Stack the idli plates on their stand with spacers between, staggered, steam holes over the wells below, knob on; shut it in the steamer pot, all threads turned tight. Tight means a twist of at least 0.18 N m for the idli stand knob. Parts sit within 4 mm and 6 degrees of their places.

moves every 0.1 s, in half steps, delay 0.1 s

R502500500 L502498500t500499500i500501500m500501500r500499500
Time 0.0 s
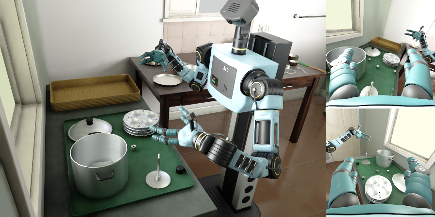C529 R492612567481507402403483518111t519434631i519566631m481566631r481434631e560658617 L509617433435507576573479565112t519566631i519434631m481434631r481566631e598654427

L503500513494502499500t500488500i500512500m500512500r500488500
L504500530485506495500i500512500m500512500r500488500
L503502558472512489500t500489500i500511500m500511500r500489500
L505502587458520484500t500489500i500511500m500511500r500489500
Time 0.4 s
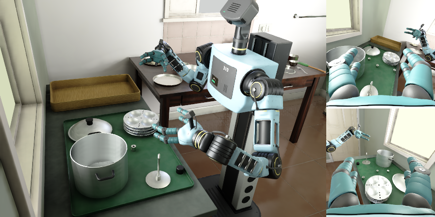C529 R492612566480507402403483518111t519434631i519566631m481566631r481434631e560658617 L509617435437511577574480564095t519555631i519444631m481444631r481556631e598654427

L505504612445524479500t500489500i500511500m500511500r500489500
L505504630437528478500t500489500i500511500m500511500r500489500
L507506641432530476500t500489500i500511500m500511500r500489500e436432447
L508508645430532476500t500489500i500511500m500511500r500489500e407426457
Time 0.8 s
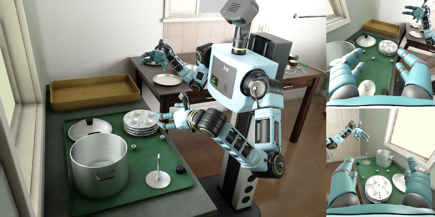C529 R492612566480507402403483518111t519434631i519566631m481566631r481434631e560658617 L510618452449539577580490559070t519542631i519456631m481456631r481544631e596648420

L507508641432530476500t500496500i500510500m500510500r500490500e385424474
L507506631435528477500t500496500i500504500m500504500r500496500e370426495
L507504612445524481500e377428507
L508504590454520486500t500494499i500506499m500506499r500494499e400430508
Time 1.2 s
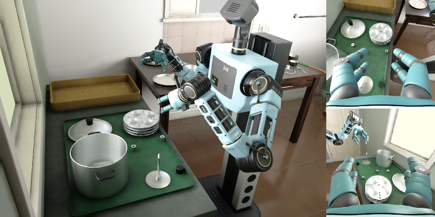C529 R492612567480507402403483518111t519434631i519566631m481566631r481434631e560658617 L511621473468570564588498547053t519535631i519465632m481465632r481535632e580637415

L507502561469514491500t500499499i500501499m500501499r500499499e433444505
L505500532483508494500i500501500m500501500r500499500e463464502
Lt500502500
hold
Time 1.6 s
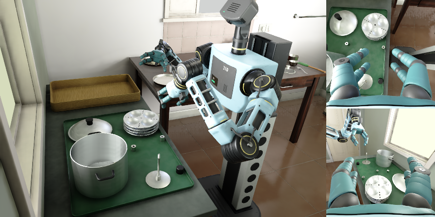C529 R492612567480507402403483518111t519434631i519566631m481566631r481434631e560658617 L512621483477582553592500540049t519533631i519467631m481467631r481533631e567628416

L502500500500500500500
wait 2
R503496497
R503492486500494502500
R502486466502486502500e463496502
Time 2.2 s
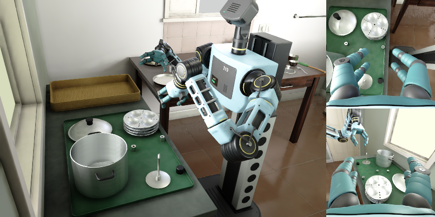C529 R492612567480507402403483518111t519434631i519566631m481566631r481434631e560658617 L512621483477582552592500540050t519533631i519467631m481467631r481533631e566627416

R503478439503474503500e436492502
R507468415507464504500e407486502
R516464395515456505500e385472503
R525466381523450507500e368456505
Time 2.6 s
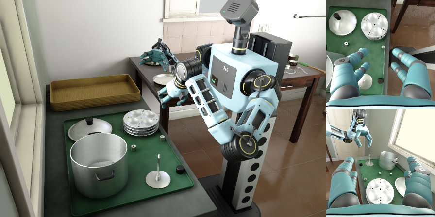C529 R492609559491508401402482507111t519434631i519566631m481566631r481434631e552657618 L512621483477582552592500540050t519533631i519467631m481467631r481533631e566627416

R534474376533450507500e359436507
R541488382545452508500e360416509
R540506396556460508500e370398514
R531524417564472508500e385382517
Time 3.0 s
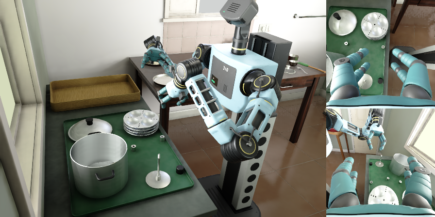C529 R497605540517523404405479478111t519434631i519566631m481566631r481434631e531649619 L511622483477582552592500540050t519533631i519467631m481467631r481533631e566627416

R515540444568486507500e409374522
R498550473569498505500e432372528
R482554498567510505500e456374533
R469552520561518503500e476386535
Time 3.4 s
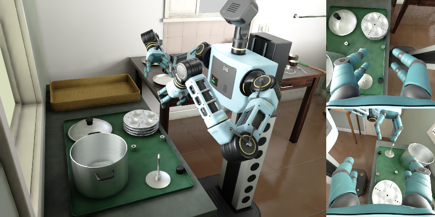C529 R500611529528555421409487459111t519434631i519566631m481566631r481434631e515631622 L512621483477582552592500540050t519533631i519467631m481467631r481533631e566627416

R464546533552522504500e491404533 L502498500
R463536539541524501500e502424529
R469526538531522501500e505444522
R477518530520516501500e507464516
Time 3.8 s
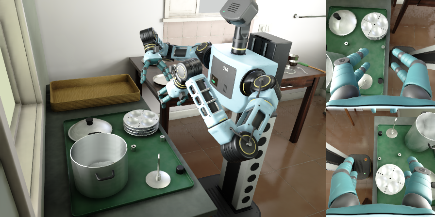C529 R496618532521575437407497465111t519434631i519566631m481566631r481434631e512615627 L512621483477582552592500540050t519533631i519467631m481467631r481533631e567627416

hold
R496504507506504501500
hold
hold
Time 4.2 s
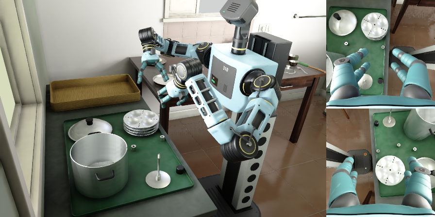C529 R492622537516582445404500473111t519434631i519566631m481566631r481434631e513610629 L512621483477582552592500540050t519533631i519467631m481467631r481533631e566627416

hold
hold
hold
R504498499
hold
hold
R504498501
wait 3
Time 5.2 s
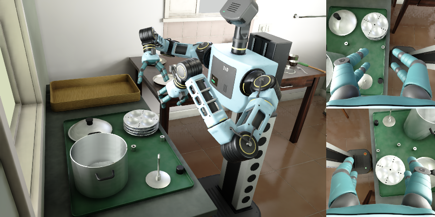C529 R492621537516582445404500473111t519434631i519566631m481566631r481434631e513610629 L512621483477582552592500540050t519533631i519467631m481467631r481533631e567627416

B501497503
B505487515
B512474532
B517464543
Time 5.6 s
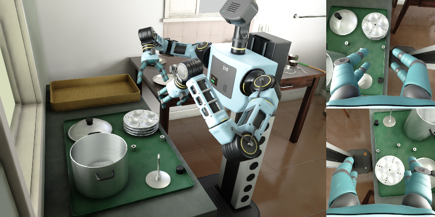C529 R491621536517582446405500470111t519434631i519566631m481566631r481434631e511610629 L512621482475582552591500542050t519533631i519467631m481467631r481533631e567627417

B516464542
B511474530
R509496498
hold
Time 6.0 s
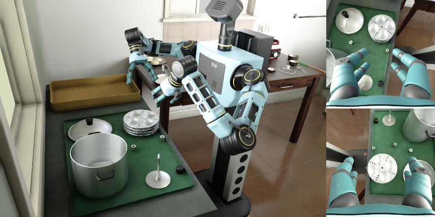C529 R479622536523582447408501461111t519434631i519566631m481566631r481434631e490610629 L505622485471582549586500551050t519533631i519467631m481467631r481533631e569627425

hold
hold
hold
hold
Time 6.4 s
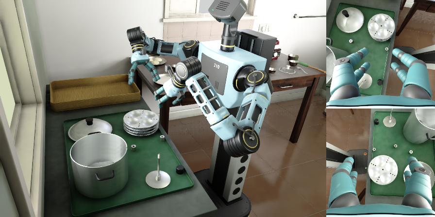C529 R481621534522582448408500461111t519434631i519566631m481566631r481434631e490610629 L507621484470582549586500551050t519533631i519467631m481467631r481533631e570627425

hold
hold
hold
R502506500e498510498 L502508500e500508500
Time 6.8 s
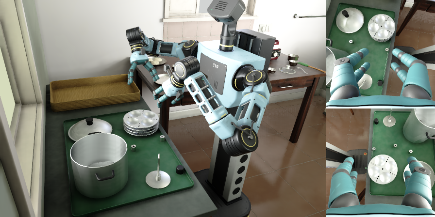C529 R480621535523582447408500461111t519434631i519566631m481566631r481434631e490610629 L506621484471582549586500551050t519533631i519467631m481467631r481533631e569627425

R502522500e498524498 L502522500e500524500
R502542500e498542498 L502542500e500542500
R502554500e498554500 L502554500e500554500
R502556500e498560498 L502556500e498558502
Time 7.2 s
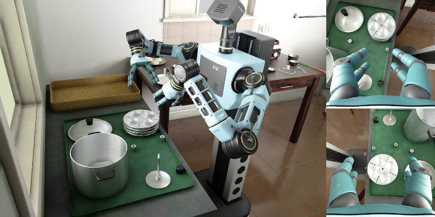C529 R481625535523582447408500461111t519434631i519566631m481566631r481434631e490613629 L506625484471582549586500551050t519533631i519467631m481467631r481533631e570630425

R502548500e498552498 L502546500e498550502
L502530500e498532502
hold
hold
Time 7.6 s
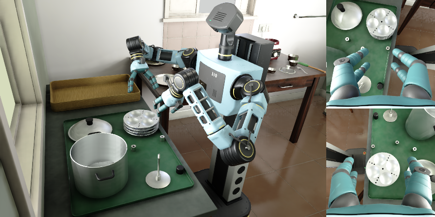C529 R480632535523582447408500461111t519434631i519566631m481566631r481434631e490621629 L506632484471582549586500551050t519533631i519467631m481467631r481533631e569638425

hold
hold
R495512511t500512500i500488500m500488500r500512500 L495510511
R488524524 L488520524
R478542544t500511500i500489500m500489500r500511500 L480538543
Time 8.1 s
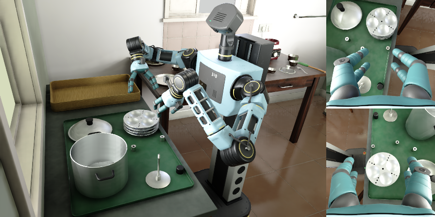C529 R480633535523582447408500461111t519435631i519565631m481565631r481435631e490621629 L506633484471582549586500551050t519533631i519467631m481467631r481533631e569639425

R468558558t500510499i500490499m500490499r500510499 L473552557
R462576569t500511500i500490500m500490500r500510500 L463564572
R461590571t500511500i500489500m500489500r500511500 L459574581
R467596564t500512500i500489500m500489500r500511500 L455580588
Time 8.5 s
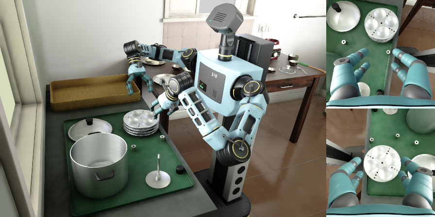C529 R476641543523582447408500461080t519452631i519549631m481549631r481451631e496619637 L502640492471582549586500551050t519533631i519467631m481467631r481533631e566642428

R474596553t500511500i500489500m500489500r500511500 L455580588
R481580541t500505500i500490500m500490500r500510500 L457576582
R488564528t500504500i500496500m500496500r500504500 L462568576
R492538517t500501500 L470556561e476526542
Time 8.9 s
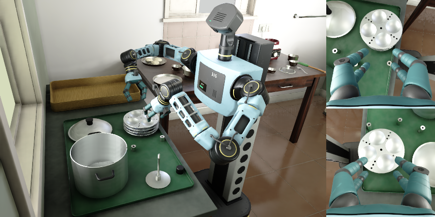C529 R471656552523582447408500461055t519465631i519537631m481537631r481463631e503614643 L495652506471582549586500551050t519533631i519467631m481467631r481533631e560646435

R498520508t500505499i500494499m500494499r500506499 L479542547
Rt500501500i500499500m500499500r500501500 L488526528
Rt500504499i500494499m500494499r500506499
Rt500499500i500501500m500501500r500499500
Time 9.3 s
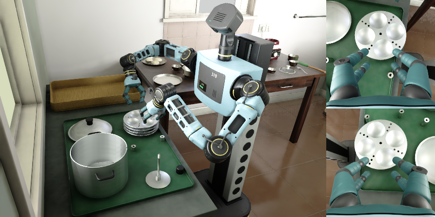C529 R470661554523582447408500461048t519468631i519533631m481533631r481467631e504614644 L490660514471582549586500551050t519533631i519467631m481467631r481533631e557650441

Ri500501500m500501500r500499500
hold
Ri500501500m500501500r500499500
hold
hold
L504498499
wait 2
L504498499
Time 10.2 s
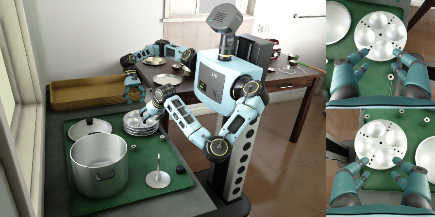C529 R470661554523582447408500461049t519467631i519533631m481533631r481467631e504614644 L490661515471582549586500551050t519533631i519467631m481467631r481533631e557650441

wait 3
R503512497 L502514500
R503528495 L500528502
R504542493 L500544502
R504548493 L500550502
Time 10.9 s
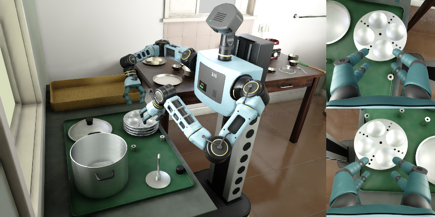C529 R470662554523582447408500461049t519467631i519533631m481533631r481467631e504614644 L490661515471582549586500551050t519533631i519467631m481467631r481533631e557650441

R505544495 L500546502
R505538495 L501540504
R506524493500502502500 L499526506
R506512491 L498514508
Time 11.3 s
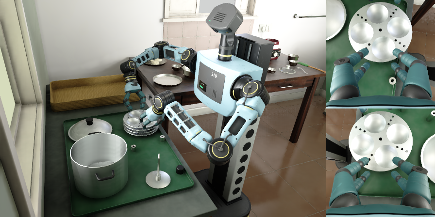C529 R470669553523582447408500461049t519467631i519533631m481533631r481467631e503616643 L490669515471582549586500551050t519533631i519467631m481467631r481533631e559653442

R509504488 L495506511
R509500488 L495500511
R507494489 L496492509
R506486491 L499486504
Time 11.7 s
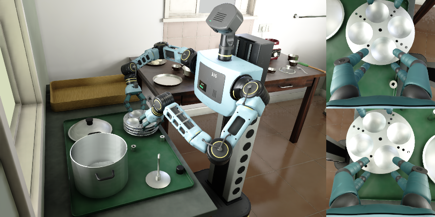C529 R471671551522582447408500461049t519467631i519533631m481533631r481467631e503617643 L489672517471582549586500551050t519533631i519467631m481467631r481533631e559653443

R507482487 L502480498
R509478479m500499500r500501500 L507478489502500500500m500501500
R514476458498498500500 L511474468m500502500
R518470437498496500500 L516470446502498500500e525494471
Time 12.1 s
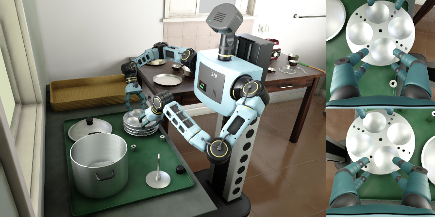C529 R471669550522582447408500462049t519467631i519533631m481534631r481466631e502618642 L489669516471582549586500552050t519533631i519467631m481466631r481533631e558653442

R525464409 L524464419e540490458
R529456388500496500500e437564424 L531458398502498500500
R533452372500496500500 L534454385500498500500
R534448366m500498500 L536452377500496500500m500503500
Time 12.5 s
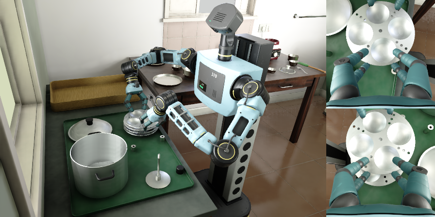C529 R473665542522582448408500460049t519467631i519533631m481534631r481467631e496625636 L491665508470582549585500553050t519533631i519467631m481466631r481533631e564651436

R535448362498494502500 L538450375r500499499
R537448363m500498501 L539448373
R537448363498494502500 L539450373502498500500
R537448363m500498501r500502501 L539450373502496500500
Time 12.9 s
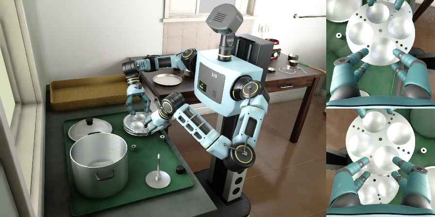C529 R478657519524582449409500458049t519467631i519533631m481534631r481466631e485633618 L497657486469582548584500555050t519533631i519467631m481466631r481533631e574646427

R538454361498496500500 L537456371
R538460359498496500500m500498500 L539462371500496500500
R538470357498494500500r500502500 L540472370
R538480357 L540480370500498500500r500500501
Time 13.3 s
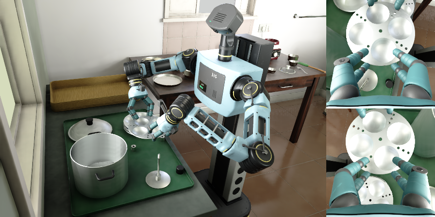C529 R483650499525583449410500456049t519467631i519533631m481533632r481466632e478634597 L503650465468582547582500557050t519533631i519467631m481466631r481533630e586640420

R538488357498496502500 L540488368500498500500
R538494357496496501500 L540494370500496500500
R537496365496496501500 L536496377m500503499
R534498376496496501500m500498499r500503499 L533498389r500499500
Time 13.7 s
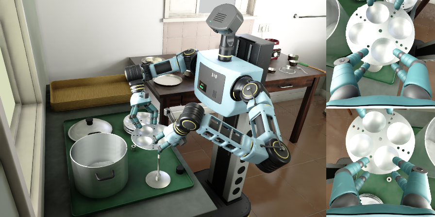C529 R488648477526583450411501454049t519467631i519533631m481533632r481466632e478631575 L508648444467582547581499559050t519533631i519467631m481466631r481533631e596635417

R529502400 L528502412500498500500
R523508425 L521508435m500503500
R516516455 L513518462e512504503
R510522476 L506524483e503512505
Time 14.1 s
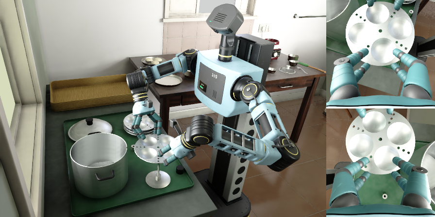C529 R491648461527583451412500452049t519467631i519533631m481533631r481467631e482628560 L513648429466582546580499560050t519533631i519467631m481467630r481533631e602632416

R506520491498498500500 L502520498
L501514504m500504501
hold
R504500499498500500500
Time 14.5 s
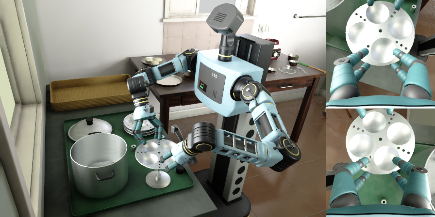C529 R493652457527582450412500452049t519467631i519533631m481533631r481467631e483628558 L514652425466582546580499561050t519533631i519467631m481467631r481533631e603633417

hold
Lm500503500
hold
R502502498m500497501 L498502508
R502504500 L498504508r500498500
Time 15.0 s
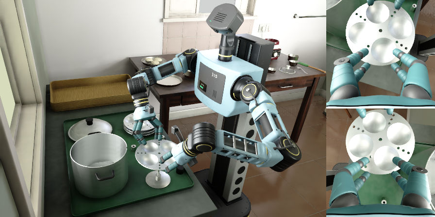C529 R493652457527582450412500452049t519467631i519533631m481533631r481467631e483628558 L514652425466582546580499561050t519533631i519467631m481467631r481533631e603633417

R502508500 L498508508
R502508500r500503500 L498508508
L498506508
hold
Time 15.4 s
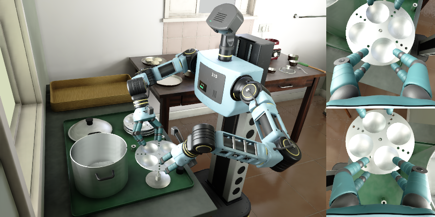C529 R492653457527582450412500452049t519467631i519533631m481533632r481467631e483629558 L514654425466582546580499561050t519533631i519467631m481467631r481533631e603633417

R504500499
hold
Rm500497499
hold
R504500499 L500500508m500503499
R504508499r500503501 L500508508
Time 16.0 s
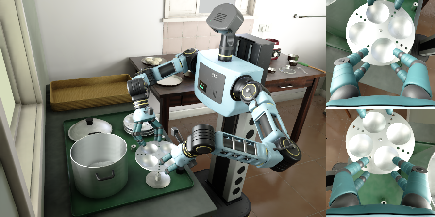C529 R492654457527582450412500452049t519467631i519533631m481533631r481467631e483629558 L514654425466582546579499561050t519533631i519467631m481467631r481533631e603633417

R504522499 L500522508
R504544499 L498544508
R502564498m500498500r500504500 L498564508
R502578498 L498578508
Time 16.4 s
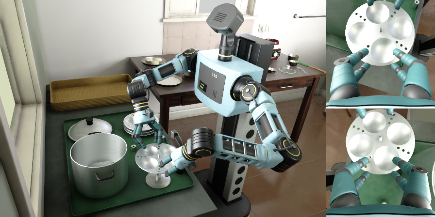C529 R492658457527582450412500452049t519467631i519533631m481533631r481466632e483631559 L514658425466582546580499561050t519533631i519467631m481467631r481533631e604634417

R502584500r500502499 L501584504m500501501r500500499
R502572502 L503572503r500501500
R500556502m500500501r500500499 L502556500
R495536493 L497534493
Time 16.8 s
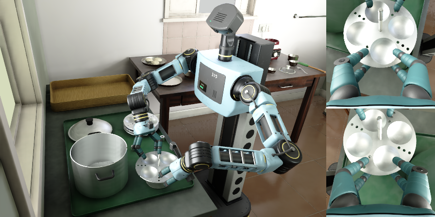C529 R493670456528582450412500452049t519467631i519533631m481532631r481469631e485636560 L514670425466582546580499560050t519533631i519467631m481468631r481532631e606637419

R491520484r500499500 L491522484m500499500
R492520482m500501500 L492520482
R493526486 L493526486
R497530493 L497528493
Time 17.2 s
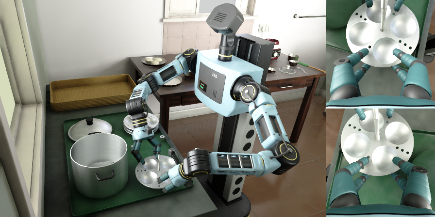C529 R491675454528582450413500452049t519467631i519533631m481532632r481467631e486637558 L512675423466582546580499560050t519533631i519467631m481468631r481533631e604639419

R500526498 L500526498
R502518502 L502518502m500499500
L502508502m500499499
R499502504 L502502500
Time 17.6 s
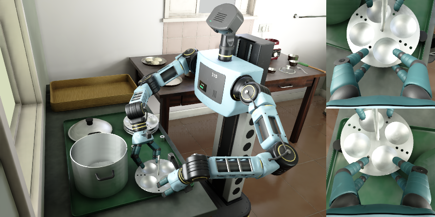C529 R491679453528582450413500452049t519467631i519533631m481533631r481467631e487639557 L512679422466582546580499560050t519533631i519467631m481467631r481533631e604640420

R497500505 L505498497
R496498509 L505498495
R495498511 L508498494
R495498513 L508498494m500500501
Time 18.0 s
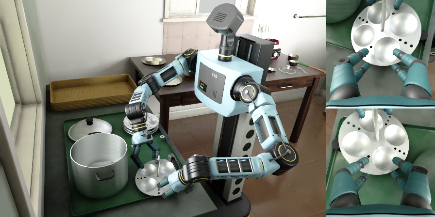C529 R491679454527582450412500452049t519467631i519533631m481533631r481467631e487639557 L513679422466582546580499560050t519533631i519467631m481467631r481533631e604640420

R493498513 L508498492
R495498511
L505498497
hold
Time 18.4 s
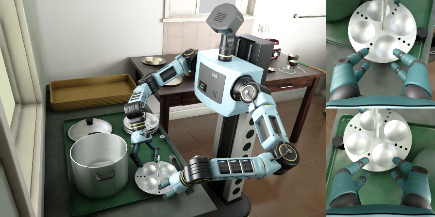C529 R490679455527582450412500452049t519467631i519533631m481533631r481467631e487639559 L514679420466582546580499560050t519533631i519467631m481467631r481533631e605640420

hold
hold
hold
hold
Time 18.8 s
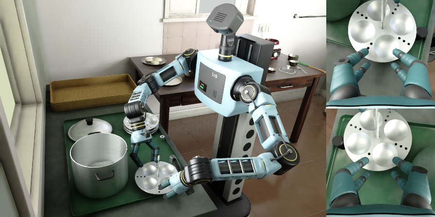C529 R490679456527582450412500452049t519467631i519533631m481533631r481467631e487639559 L514679420466582546580499560050t519533631i519467631m481467631r481533631e605640420

R499498506 L499498504
hold
hold
L501498504
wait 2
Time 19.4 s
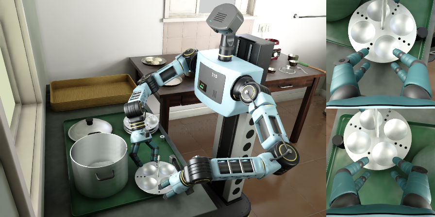C529 R489679456527582450412500452049t519467631i519533631m481533631r481467631e486639559 L514679420466582546580499560050t519533631i519467631m481467631r481533631e605640420

R496488516500504500500 L506482493500502502500
R493476529500512500500 L510464484500506502500
R486456552500522500500 L515440471500512500500
R480442569500530500500e473498574 L517426463500514500500
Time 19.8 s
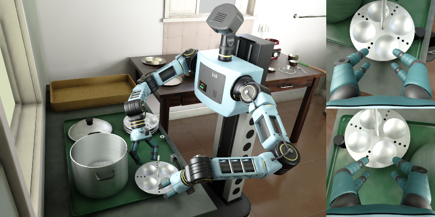C529 R489677458526582449411500455049t519467631i519533631m481533631r481467631e485639561 L514676419466582547581500559050t519533631i519467631m481467631r481533631e605639420

R466436587500540500500 L516426465500516500500
R452436594500550500500 L515436471500512500500
R433448596500562500500 L510458482498508500500
R416462592500570500500
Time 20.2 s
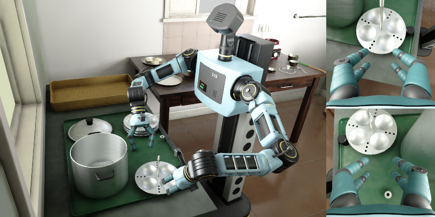C529 R483668471514582444403499475049t519467631i519533631m481533631r481467631e481638574 L517666413470582549585500553050t519533631i519467631m481467631r481533631e602636418

R399480582500574500500
R388496569500576500500 L502496500
R382512549500574500500
R380528532500570500500
